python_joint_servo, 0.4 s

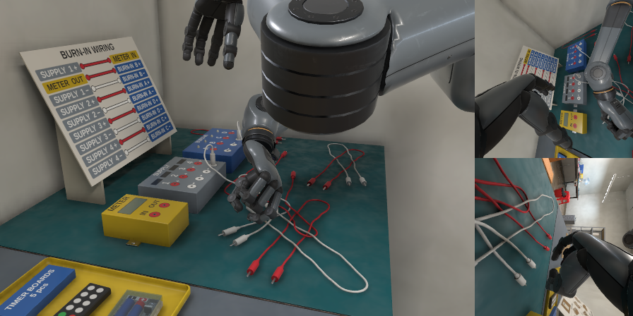R joints 41 37 -70 88 -69 38 46, 437 109 60, 45 56 -69, -78 63 1, 7, tips 17 30 108, 25 63 109, 6 44 75, -13 40 67. L joints 51 56 -35 135 65 -87 21, 490 76 332, 12 18 -98, -62 78 7, 96, tips 17 13 122, 29 -106 123, 6 -107 125, -18 -107 121. Torso joints 702. Base. Camera 252 762 424, 26 -90 -35, -96 -28 0
right.servo_j([0.716, 0.646, -1.223, 1.539, -1.210, 0.656, 0.808])
right.gripper.move(0.007)
right.move_thumb(0.017, 0.030, 0.108)
right.move_index(0.025, 0.063, 0.109)
right.move_middle(0.006, 0.044, 0.075)
right.move_ring(-0.013, 0.040, 0.067)
left.servo_j([0.887, 0.986, -0.605, 2.353, 1.134, -1.518, 0.367])
left.gripper.move(0.096)
left.move_thumb(0.017, 0.013, 0.122)
left.move_index(0.029, -0.106, 0.123)
left.move_middle(0.006, -0.107, 0.125)
left.move_ring(-0.018, -0.107, 0.121)
torso.move(0.702)
base.move(0.000, 0.000, 0.000)

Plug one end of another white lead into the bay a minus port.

right.servo_j([0.661, 0.558, -1.219, 1.380, -1.155, 0.723, 0.612])
right.move_thumb(0.017, 0.029, 0.108)
right.move_ring(-0.013, 0.040, 0.068)
left.servo_j([0.888, 0.986, -0.605, 2.354, 1.133, -1.519, 0.368])
